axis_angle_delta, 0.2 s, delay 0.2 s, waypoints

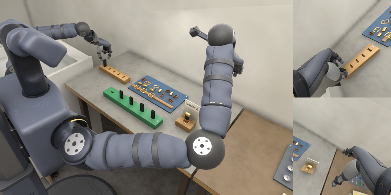R 579 -320 333, 0 0 -100, 100 0 0, 96, tips 15 -12 123, 21 106 124, 4 106 125, -13 107 122, -28 104 102. L 534 364 112, -1 0 -100, -100 6 1, 17, tips 15 -25 124, 15 -70 125, 7 -43 74, -10 -40 66, -22 -39 60. Base. Camera -74 -611 802, 53 54 -66, 73 -68 3

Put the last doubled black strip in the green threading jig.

right position: 0.0 0.0 0.0
left position: 1.2 3.3 -0.8; rotation: 0.06 0.00 1.00 10.3; gripper: 1.7; thumb: 0.0 0.0 0.0; index: 0.0 0.0 0.0; middle: 0.0 0.0 -0.1; ring: 0.0 0.0 -0.1; little: 0.0 0.0 0.0
base: 0.0 0.0 0.0
